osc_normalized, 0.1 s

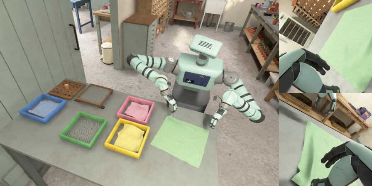R 478 -126 92, -4 6 -100, 57 82 3, 36, tips 13 15 105, 18 64 106, 3 63 105. L 514 149 88, 14 3 -99, -91 41 -11, 36, tips 13 -15 104, 18 -64 105, 3 -64 105. Base. Camera 1296 -103 858, -74 -23 -63, -33 94 4

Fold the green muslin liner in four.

[0.006, 0.000, 0.026, -0.020, -0.015, -0.077, 0.10, 0.000, 0.000, 0.000, 0.000, 0.000, 0.000, 0.000, 0.000, 0.000, 0.003, 0.002, 0.026, -0.010, 0.029, -0.049, 0.11, 0.000, 0.000, 0.000, 0.000, 0.000, 0.000, 0.000, 0.000, 0.000, 0.000, 0.000, 0.000]
